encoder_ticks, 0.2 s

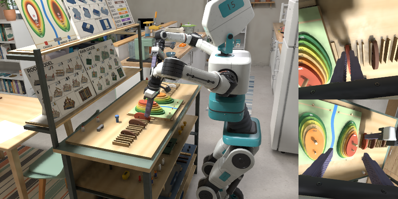R joints 111 34 -90 90 122 -75 -120, 481 -33 1088, 3 50 -87, 5 86 50, 82. L joints 124 42 -125 117 -87 63 66, 465 189 926, 25 -1 -97, 7 100 0, 9. Torso joints 326. Base. Camera 8 1482 1574, 30 -88 -38, -95 -31 -4
3313,2437,1019,3072,3441,1195,688,82,3454,2530,621,3378,1060,2769,2795,9,326,0,0,2048

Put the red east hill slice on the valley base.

3313,2437,1019,3072,3441,1195,688,82,3471,2553,637,3379,1085,2779,2773,0,327,0,0,2048
